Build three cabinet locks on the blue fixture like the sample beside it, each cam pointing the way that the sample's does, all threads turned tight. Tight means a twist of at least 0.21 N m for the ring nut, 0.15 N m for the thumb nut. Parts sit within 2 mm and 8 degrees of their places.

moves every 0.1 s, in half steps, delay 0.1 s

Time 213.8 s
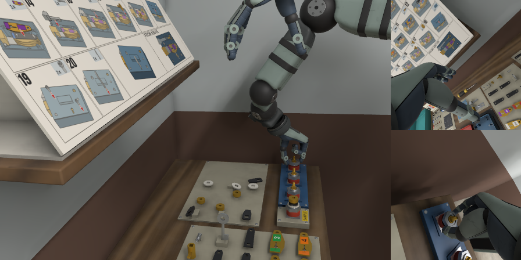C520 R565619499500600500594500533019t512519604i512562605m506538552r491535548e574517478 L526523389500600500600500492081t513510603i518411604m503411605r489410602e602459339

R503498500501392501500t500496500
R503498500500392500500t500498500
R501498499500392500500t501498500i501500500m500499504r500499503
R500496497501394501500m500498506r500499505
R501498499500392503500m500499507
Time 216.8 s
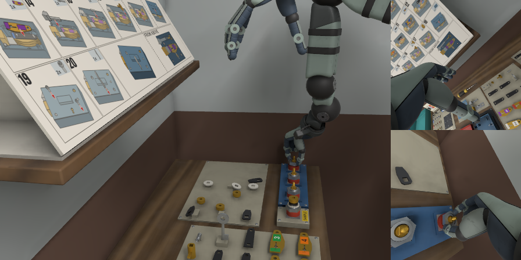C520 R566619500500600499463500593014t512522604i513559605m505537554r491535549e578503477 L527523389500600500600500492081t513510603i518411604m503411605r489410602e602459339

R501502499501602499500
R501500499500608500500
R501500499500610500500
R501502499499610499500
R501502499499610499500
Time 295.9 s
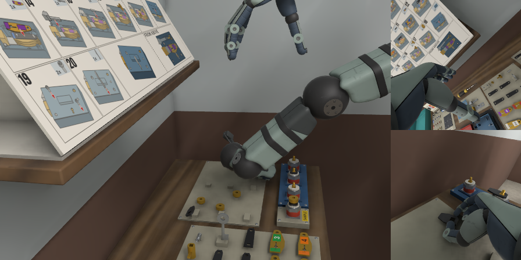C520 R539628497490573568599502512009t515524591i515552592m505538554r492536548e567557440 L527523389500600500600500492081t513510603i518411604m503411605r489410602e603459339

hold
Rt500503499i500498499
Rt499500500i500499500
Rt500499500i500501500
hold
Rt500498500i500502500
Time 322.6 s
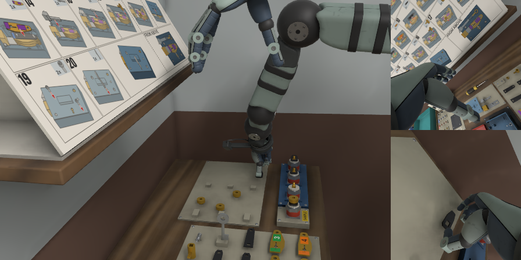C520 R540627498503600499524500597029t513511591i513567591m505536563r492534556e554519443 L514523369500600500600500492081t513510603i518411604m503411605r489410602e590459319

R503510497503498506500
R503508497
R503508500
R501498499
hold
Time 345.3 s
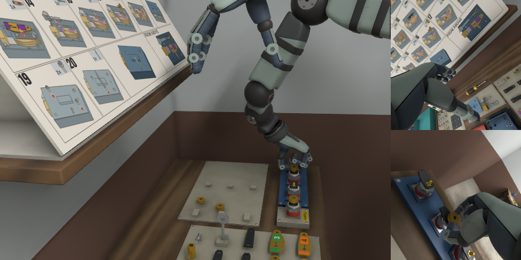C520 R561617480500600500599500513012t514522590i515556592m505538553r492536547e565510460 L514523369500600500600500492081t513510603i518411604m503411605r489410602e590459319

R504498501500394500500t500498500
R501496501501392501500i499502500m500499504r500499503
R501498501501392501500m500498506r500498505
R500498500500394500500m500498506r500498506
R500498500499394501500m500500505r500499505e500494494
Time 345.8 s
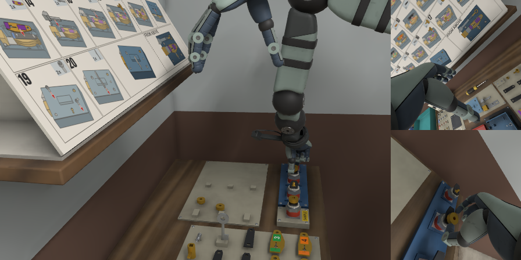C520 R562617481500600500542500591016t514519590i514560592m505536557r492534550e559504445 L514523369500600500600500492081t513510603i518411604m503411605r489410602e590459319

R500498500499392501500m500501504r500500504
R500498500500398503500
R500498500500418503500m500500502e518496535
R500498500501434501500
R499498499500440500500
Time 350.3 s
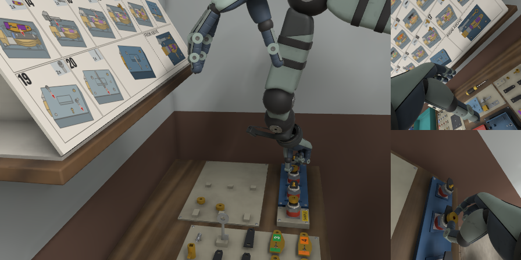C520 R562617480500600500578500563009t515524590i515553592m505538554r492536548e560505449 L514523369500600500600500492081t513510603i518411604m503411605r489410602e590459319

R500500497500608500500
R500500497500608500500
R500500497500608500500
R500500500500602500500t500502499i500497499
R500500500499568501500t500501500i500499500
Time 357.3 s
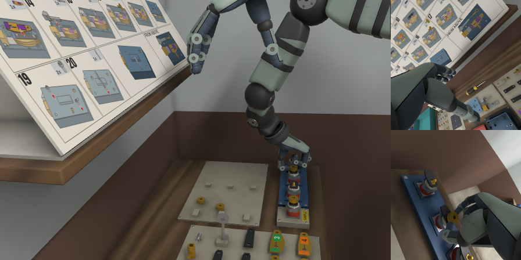C520 R561618480500600500597500524013t515521590i515556592m505538554r492536549e564511460 L514523369500600500600500492081t513510603i518411604m503411605r489410602e590459319

R503498500501392501500t499499500i499503500m500500502r500499502
R500498500500392503500m500499504r500499504
R500498500500394500500m500500505r500499504
R501498501500394500500m500500505r500499504
R500498500500392503500m500500504r500499503
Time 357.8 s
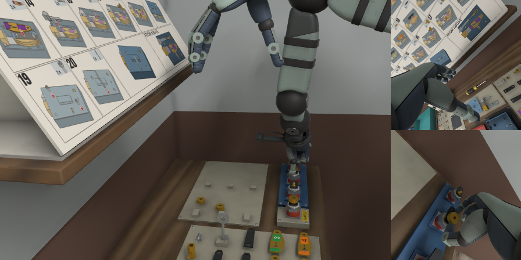C520 R562617480501600500530500595017t514519591i514559592m505537559r492534552e560504447 L514523369500600500600500492081t513510603i518411604m503411605r489410602e590459319

R500498500500394503500e511496520
R500498500501410501500e514496526
R500498500501428501500m500500501r500500501e522492537
R500498500499438501500
R500498500499442501500
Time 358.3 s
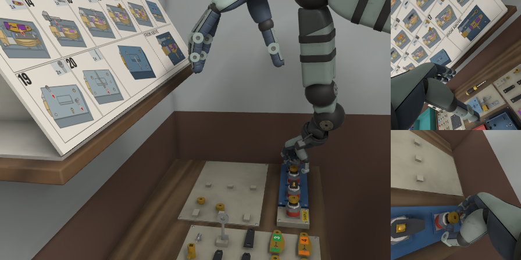C520 R562617481500600500450500586017t514519591i514560592m505537562r492534555e563502452 L514523369500600500600500492081t513510603i518411604m503411605r489410602e590459319

R500498500500442500500
R499498499500442500500
R497498497499442501500
R497498497499434501500
R497496497500418503500
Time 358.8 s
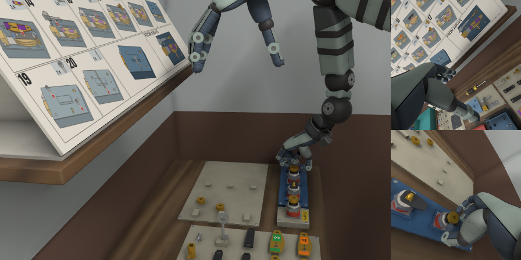C520 R561617481501600499412501548017t514519591i514560592m505537562r492534555e575502468 L514523369500600500600500492081t513510603i518411604m503411605r489410602e590459319

R499496496500404503500
R500498497500396503500
R499498499500392500500t500503500i500497500
R499498496500394500500t501505500i501495500
R500498494500406500500i501495500
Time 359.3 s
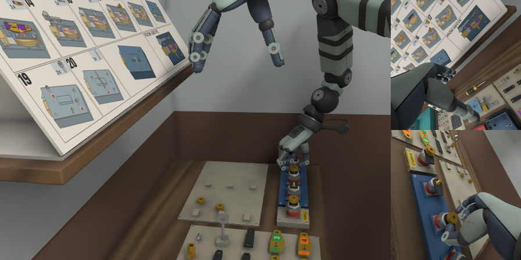C520 R561617481500600500409500458015t514520591i514558592m505537562r492534555e580509475 L514523369500600500600500492081t513510603i518411604m503411605r489410602e590459319

R503498494500448500500i500496500
R503498497499484501500t500502500
R503498497t500501499i501496498
Rt500507497i502490495m500500497r500500498
Rt501513494i503486492
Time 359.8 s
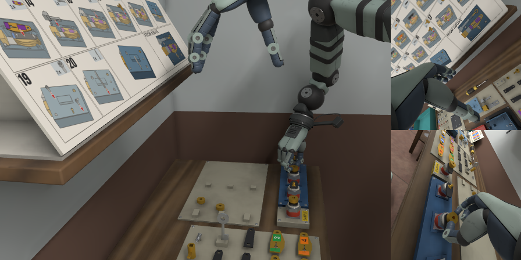C520 R561617481499600500429499430010t515523591i515554592m505537562r492534555e578513475 L514523369500600500600500492081t513510603i518411604m503411605r489410602e590459319

Rt501512495i502488494r500500497
Rt501513494i502487494m500500497
R500500497t501511496i502488495r500500498
Rt500510496i502489495m500500497r500500498
Rt500508497i502491496m500500497r500500498
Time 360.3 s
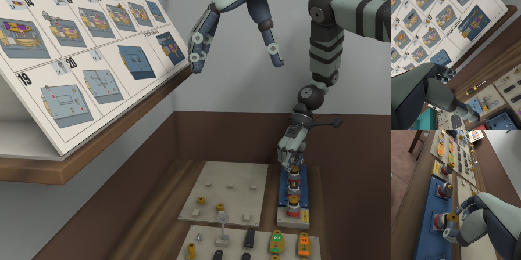C520 R560617481500600500429499430009t515524590i515553592m505537558r492534552e578513475 L514523369500600500600500492081t513510603i518411604m503411605r489410602e590459319

Rt500506497i501492496r500500498
R503500497500502500500t500504498i501494497m500500498r500500498
R503500497501532499500t500503499i501496498m500500498r500500498
R504500499501576499500t500502499r500501498
R504500499500600500500r500501499
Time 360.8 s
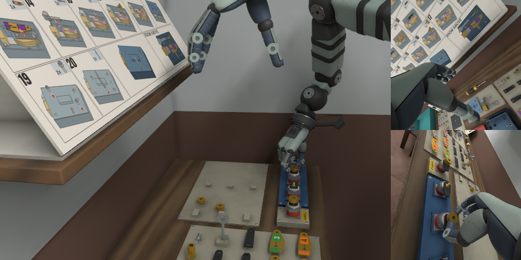C520 R560617481500600500418500443009t515524590i515553592m505537554r492534549e578511475 L514523369500600500600500492081t513510603i518411604m503411605r489410602e590459319

R504500499500608500500m500500501r500502500
R503500497500606500500t500503499i500495498
R503500497501604499500t500504499i500494498m500501500r500501499
R503500497501592499500
R504500496501572501500t501505498m500501499
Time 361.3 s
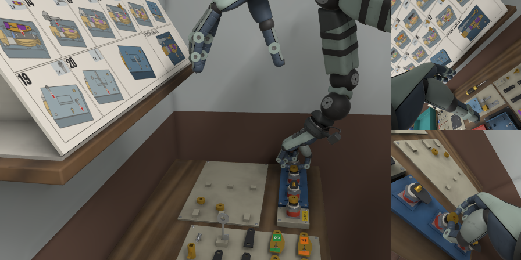C520 R561617481501600499407501536009t514524590i515553592m505538554r492536548e579504473 L514522369500600500600500492081t513510603i518411604m503411605r489410602e590459319

R504500496501562501500m500500499
R504500496500560500500t501504498e445492433
R501500496500558500500
R501500496501558499500
R501500496501560499500
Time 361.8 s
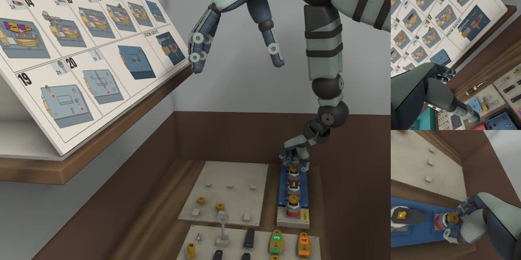C520 R561617481500600499441501581009t514524590i515553592m505538553r492536547e567501459 L514523369500600500600500492081t513510603i518411604m503411605r489410602e590460319

R501500496500566500500
R501500496500582500500
R501500496501596499500
R501500496503604500500
R501500496503608500500
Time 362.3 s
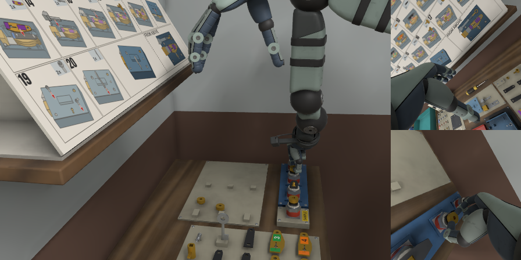C520 R562617481500600499512501599009t514524590i515553592m505538553r492536547e559503446 L514523369500600500600500492081t513510603i518411604m503411605r489410602e590460319

R501500496500610500500
R499500496500610500500
R499500496500610500500
R500500497500610500500
R500500497500610500500
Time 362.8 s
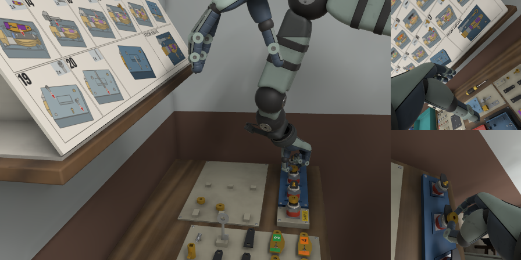C520 R561618480500600500591500542009t514524590i515553592m505538553r492536547e561507452 L514523369500600500600500492081t513510603i518411604m503411605r489410602e590460319

R500500497500608500500t501503499
R500500497500608500500
R499500499500598500500t501502499i501496498
R501500499500562500500t500501500i500499500
R501498499500514500500t499500500i500501500
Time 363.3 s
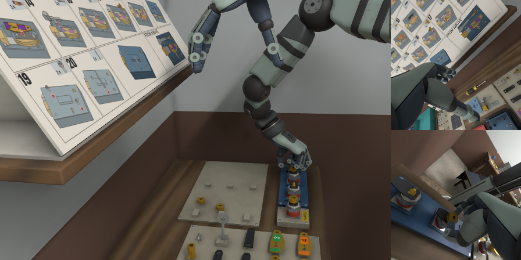C520 R561618480500600500588500452009t515524590i515553592m505538553r492536547e571515470 L514523369500600500600500492081t513510603i518411604m503411605r489410602e590460319

R501498499500456500500t500499500
R503500497500412500500t500498500i500501500
R503498497500394500500i500501500
R504498499501392501500t499496500i499504500
R506498500501392501500t499496500i499505500
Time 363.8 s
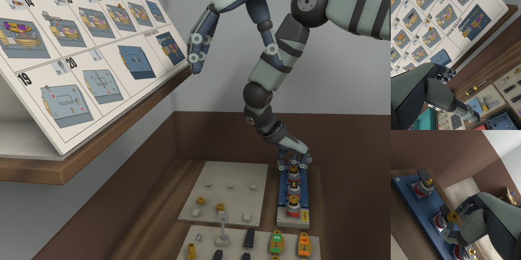C520 R561618480500600500599500510012t514522590i514556592m505538553r492536547e565512461 L514523369500600500600500492081t513510603i518411604m503411605r489410602e590460319

R504498501500392500500t499498500
R504498501500392500500t500499500m500499503r500499502
R503498500500394500500i500500499m500499506r500499504
R500498500500394500500m500499506r500498505
R500498500500394503500m500500505r500499505
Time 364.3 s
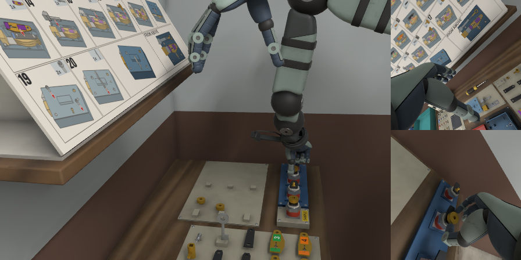C520 R562618480501600500544500590017t514519590i514560592m505537557r492535550e559505447 L514523369500600500600500492081t513510603i518411604m503411605r489410602e590460319

R500498500500392503500m500500504r500499504
R500498500499398501500r500500503e511496523
R500498500499416501500e515494530
R500498500501432501500
R500498500501440501500
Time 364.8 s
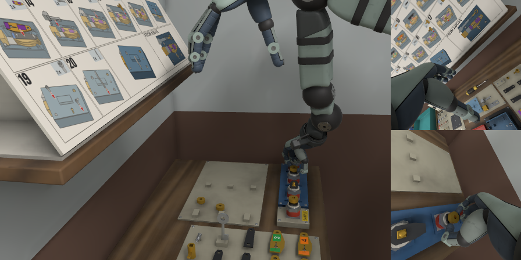C520 R562618481500600499457501590017t514519590i514560591m505537562r492534555e561503449 L514522369500600500600500492081t513510603i518411604m503411605r489410602e590459319

R499498499500442500500
R499498499500442500500
R499498499499442501500
R499498499499440501500
R499496499499430501500
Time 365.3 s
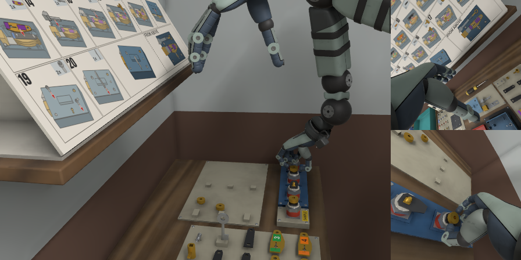C520 R561617481501600500417501555017t514519590i514560591m505537562r492534555e571502465 L514523369500600500600500492081t513510603i518411604m503411605r489410602e590459319

R499496496499416501500
R499498496500404503500
R500498497500398503500
R500498497500394500500t500503500i500497500
R499498496500394500500t501505500i501495500
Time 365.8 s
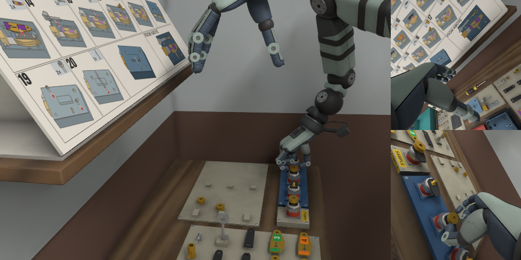C520 R561617481500600500404500473017t514519590i514560591m505537562r492534555e578508474 L514523369500600500600500492081t513510603i518411604m503411605r489410602e590459319

R500498494500414500500
R501498496499456501500i500496500
Rt500502500i500498500
R503498497500500500500t500502499i501495498
R503498497t500509496i502490495m500500498r500500498
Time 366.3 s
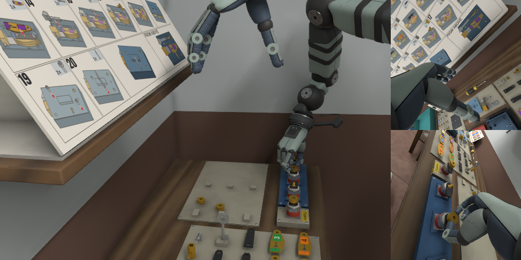C520 R561617481500600500429500430010t515523591i515555592m505537562r492534555e577514474 L514523369500600500600500492081t513510603i518411604m503411605r489410602e590459319

Rt501515493i503485491m500500497
Ri502487493r500500497
R501498499500520500500i503486494m500500497
R501498499500562500500t502513494i502487494m500500497r500500498
R501500499500594500500t502512495i501488495r500500498
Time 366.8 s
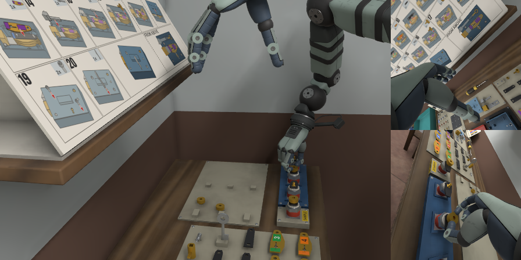C520 R560617481500600500421500439008t513525590i519553591m506537558r492534552e577513474 L514523369500600500600500492081t513510603i518411604m503411605r489410602e590459319

R506500497501606499500t503509496i497490495m500500497r500500498
R504500499501606499500t503507497i502492496r500500498
R503502497500604500500t502506498i501494497m500500498r500500498
R503502497500594500500t502503498i501496498m500500498r500500498
R503502497501576499500t502502499i500497499m500501499r500501498
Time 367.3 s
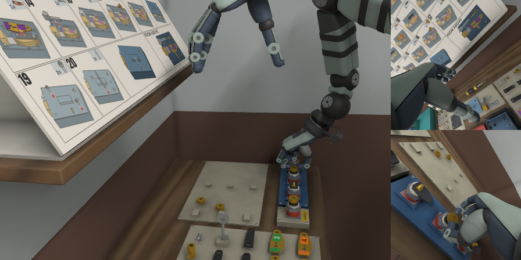C520 R561617481500600500403500524008t514524590i515553592m506537555r492534550e578505473 L514523369500600500600500492081t513510603i518411604m503411605r489410602e590459319

R501500496501562499500t502503499i501496499
R503500494500558500500t502504498i501495498
R503500497500558500500i501494498m500500499r499501499
R503500497500558500500
R501500496501558499500m500500499
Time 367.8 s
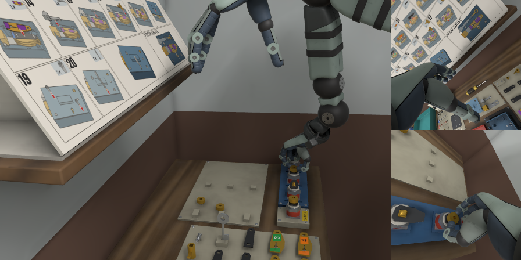C520 R561617481500600499439501580009t515524590i515553591m506537553r492535547e567501459 L514523369500600500600500492081t513510603i518411604m503411605r489410602e590459319

R501500496501560499500
R500500497501576499500
R503500497501594499500
R501500496501604499500
R501500496501608499500
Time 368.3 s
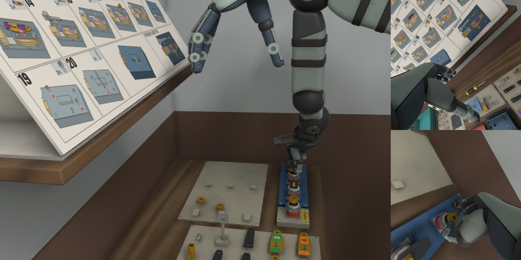C520 R562618481500600499506501600009t515524590i515553592m506538553r491536547e559503445 L514523369500600500600500492081t513510603i518411604m503411605r489410602e590459319

R501500496501608499500
R501502496500610500500t500503499i500495498r500501500
R500500497500610500500
R500500497499608499500
R500502497499608499500i501496498m500500501
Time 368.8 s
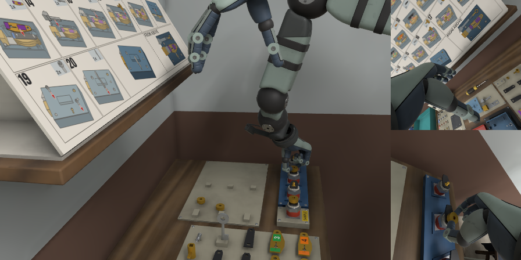C520 R561618480500600500588500547009t515524590i515553592m506538553r491536547e560506451 L514523369500600500600500492081t513510603i518411604m503411605r489410602e590459319

R499502496500608500500r500499501
R500500497500608500500
R500500497500604500500
R501500499500572500500t500501500i500498500r500501500
Rt500499500i499500500r500501499
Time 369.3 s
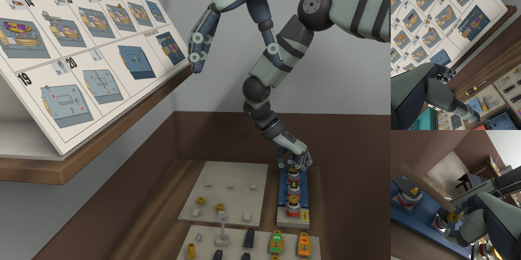C520 R561618480500600500589500454009t514524590i515553591m506538554r491536548e570515469 L514523369500600500600500492081t513510603i518411604m503411605r489410602e590459319

R503498497500474500500i500501500
R501498496500428500500i500501500
R501498496500406500500t500499500i500501500
R503498497499400501500t500497500i500503500
R506498500499400501500t499495500i499505499
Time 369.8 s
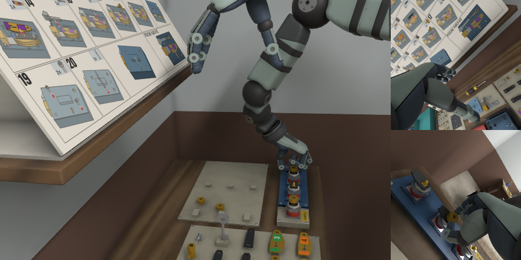C520 R561618480500600500599500489011t515523590i515555592m506538554r491537547e566512463 L514523369500600500600500492081t513510603i518411604m503411605r489410602e590459319

R504498501501400501500t499497500
R503498500501400501500i500503500m500500501r500499502
R503498500500400500500m500499504r500499504
R501498499500402500500i500500501m500499506r500499504e483486452
R500498500501402501500m500499506r500499505
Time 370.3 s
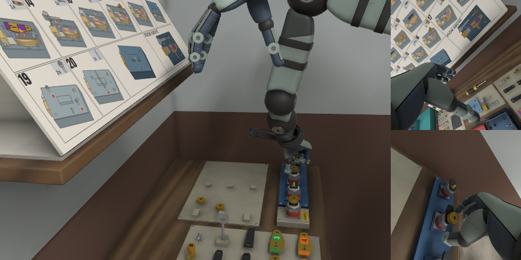C520 R562618480500600499559500580017t513519590i514560591m506537556r491536549e560505448 L514523369500600500600500492081t513510603i518411604m503411605r489410602e590459319

R500498500500402503500m500500505r500499504
R500498500499402501500r501499504
R500498500500410500500
R501498501501420501500
R500498500500426503500e521494541
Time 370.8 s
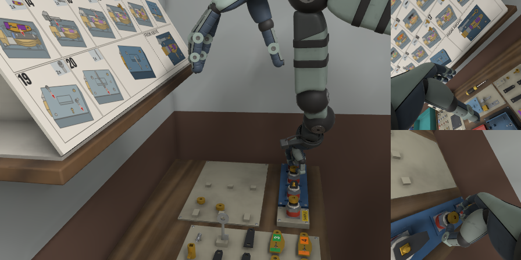C520 R562618480501600500475501597017t513519590i514560592m506537562r492534555e559503445 L514523369500600500600500492081t513510603i518411604m503411605r489410602e590459319

R500498500499434501500
R500498500500440500500
R499498499500442500500t501501500i500499500
R499498499500440500500i500498499
R499498499499436501500t501505499i501494498m500500499r500500499
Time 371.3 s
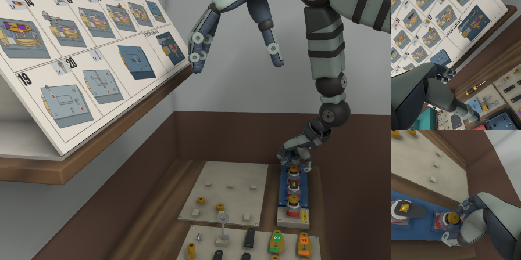C520 R561618481501600500425501567016t514519590i514559592m506537562r492534555e567502459 L514523369500600500600500492081t513510603i518411604m503411605r489410602e590459319

R500498497499434501500t500501500i500499500m500500501r500500501
R500496497500450503500t500504499i500496499m499500500r499500500
Rt500499501i500502501m500500501r500500501
R499498496500494500500
hold
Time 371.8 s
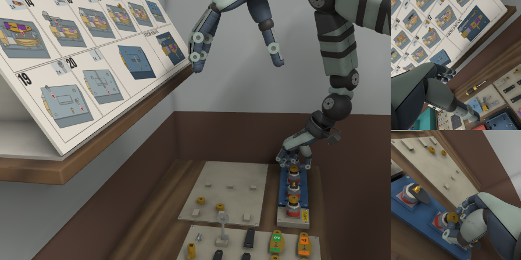C520 R561617481500600500405500532012t514522590i515556591m505536562r492534555e576505471 L514523369500600500600500492081t513510603i518411604m503411605r489410602e590459319

Rt500499500
hold
hold
R501500499t500504500i500496500
Rt500505500i500495500
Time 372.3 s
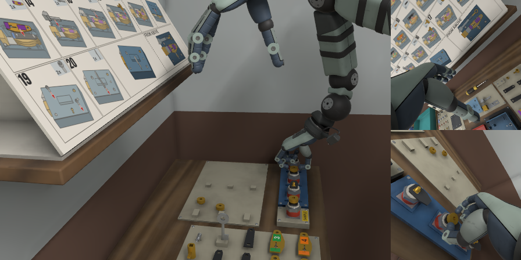C520 R561617481500600500405500532014t514521590i515558591m506537562r492534556e575505470 L514523369500600500600500492081t513510603i518411604m503411605r489410602e590459319

hold
Rt500498500i501495500
Rt501502498i501496498m500500499r500500499
Rt501510496i502490495m500500497r500500497
R503498497t502517492i503486491
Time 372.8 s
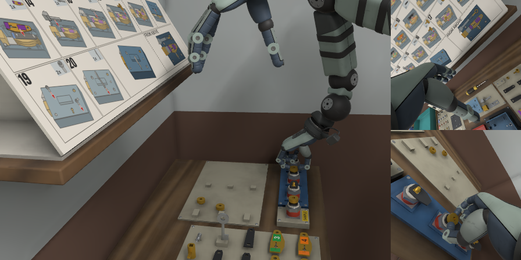C520 R561617481500600500405500532010t514523590i515552591m506537562r492534555e575505470 L514523369500600500600500492081t513510603i518411604m503411605r489410602e590459319

Rt502517492m500500497
R503498497500516500500t502519491i503484491m500500497r500500498
R503500497500542500500r500500498
R503500497500556500500m500500497r500500498
R501502496500558500500r500500498
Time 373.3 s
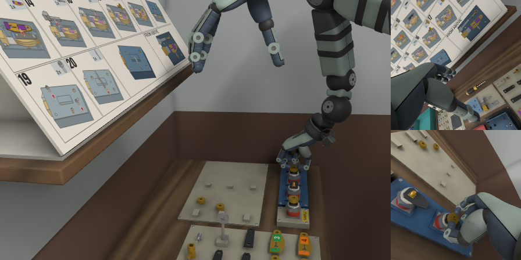C520 R561617481500600499413501550008t513524591i517553591m506537557r492534551e573504468 L514522369500600500600500492081t513510603i518411604m503411605r489410602e590459319

R501502496501552501500
R503502497501544499500t505518491m500500498r500500498
R503502497500540500500
R503502497500538500500
R503502497500538500500m500501498r499501498
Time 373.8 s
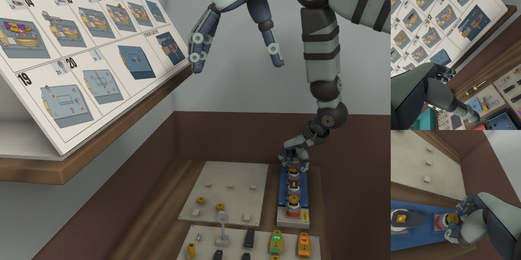C520 R561618481499600500443500582008t512525590i517553591m506537554r492534549e564502455 L514523369500600500600500492081t513510603i518411604m503411605r489410602e590459319

R503502497501538499500
R501500496501538499500
R501500496500538500500
R503500497500538500500
R501500496500538500500
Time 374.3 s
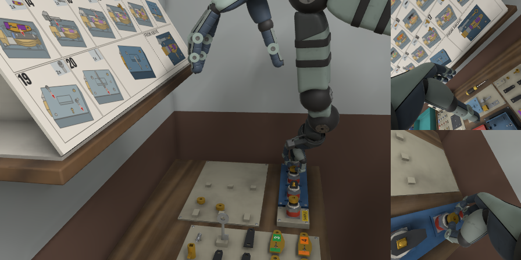C520 R561618481500600500475500597008t512525591i517553592m506538553r491535547e559504446 L514523369500600500600500492081t513510603i518411604m503411605r489410602e590459319

R501500496499538499500t506518490r500501500
R501500496499538499500
R501500496500538500500
R501502496500538500500
R501502496500538500500
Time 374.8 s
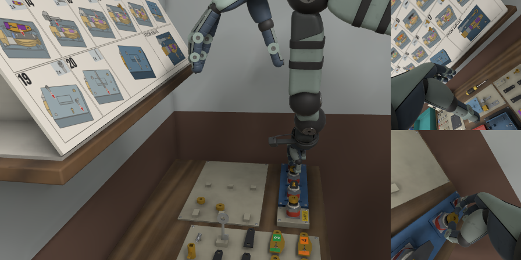C520 R561618481500600500509500600008t512525591i517553592m506538553r491536547e558504443 L514523369500600500600500492081t513510603i518411604m503411605r489410602e590459319

R501500496500538500500
R501500496499536499500
R501502496497538500500t507518490i501483490
R501500496499532501500
R501500496500522500500
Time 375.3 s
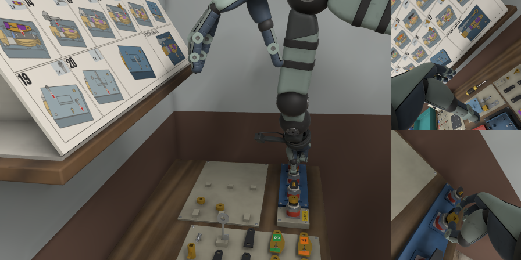C520 R561618481500600500542500591008t512525591i517553592m506538553r491536547e558504444 L514523369500600500600500492081t513510603i518411604m503411605r489410602e590459319

R501502496500516500500
R503502494500514500500
R503502494500512500500
R501502496499514499500
R501500496497514500500
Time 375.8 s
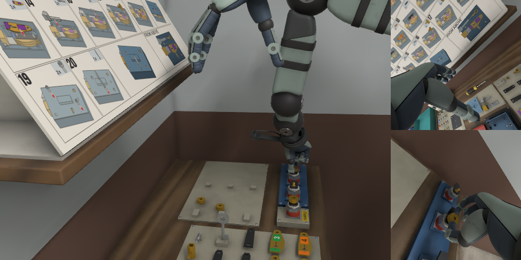C520 R561618480500600501554499584008t512525591i517553592m506538553r491536547e558504444 L514523369500600500600500492081t513510603i518411604m503411605r489410602e590459319

R503502494499514501500t509518490
R503502494500514500500
R501502496500512500500
R501502496500512500500
R501502496497514500500
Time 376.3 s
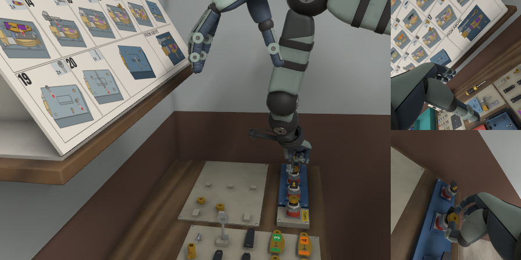C520 R561618480500600501564499577008t513525591i517553592m506538553r491536547e559505446 L514523369500600500600500492081t513510603i518411604m503411605r489410602e590459319

R501498499500498500500
hold
hold
R501498499500502500500
hold
hold
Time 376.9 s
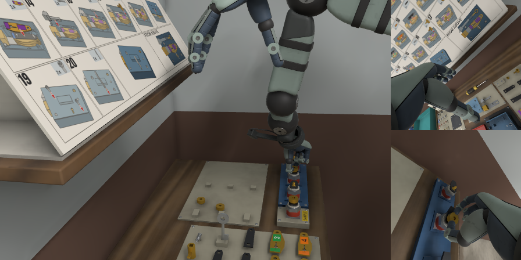C520 R561618480500600501564499577008t514525591i516553592m506538553r491536547e559505446 L514523369500600500600500492081t513510603i518411604m503411605r489410602e590459319

R501500499500506500500
R501500496499514501500
R501500496499512501500
hold
hold
